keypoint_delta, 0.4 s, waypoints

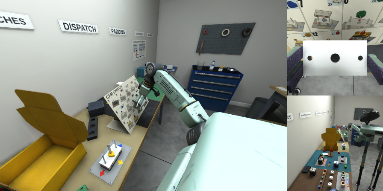R -22 364 536, -32 94 15, 42 0 91, 101. Base. Camera 525, 0 50 87, 100 0 0

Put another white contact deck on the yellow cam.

R499499499504501508497501494 B492526501
